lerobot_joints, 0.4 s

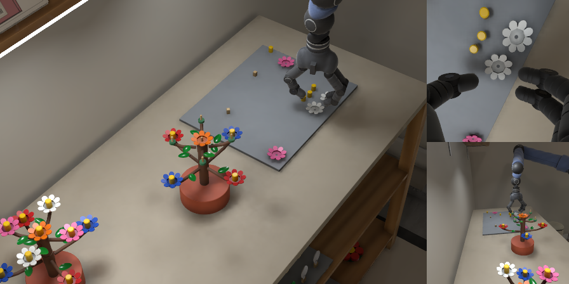R joints 121 51 -129 124 -69 10 -24, 615 -324 61, -3 0 -100, -100 -2 3, 53, tips 0 -38 163, 15 37 164, -15 37 164. Torso joints 551. Base. Camera 307 1153 1390, 27 -65 -71, -93 -36 -3
{"j1.pos": 121.4, "j2.pos": 51.4, "j3.pos": -128.9, "j4.pos": 123.9, "j5.pos": -69.2, "j6.pos": 10.0, "j7.pos": -23.7, "grip.pos": 35, "thumb_x.pos": 0.0, "thumb_y.pos": -38.5, "thumb_z.pos": 162.7, "index_x.pos": 15.2, "index_y.pos": 36.8, "index_z.pos": 164.1, "middle_x.pos": -15.2, "middle_y.pos": 36.8, "middle_z.pos": 163.9, "t1.pos": 551.3, "forward.pos": 0.0, "left.pos": 0.0, "turn_left.pos": 0.0}

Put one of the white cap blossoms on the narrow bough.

{"j1.pos": 120.5, "j2.pos": 52.2, "j3.pos": -129.3, "j4.pos": 123.9, "j5.pos": -68.8, "j6.pos": 8.9, "j7.pos": -24.6, "grip.pos": 35, "thumb_x.pos": 0.0, "thumb_y.pos": -38.4, "thumb_z.pos": 162.8, "index_x.pos": 15.2, "index_y.pos": 36.9, "index_z.pos": 164.0, "middle_x.pos": -15.2, "middle_y.pos": 37.0, "middle_z.pos": 164.2, "t1.pos": 551.3, "forward.pos": 0.0, "left.pos": 0.0, "turn_left.pos": 0.0}
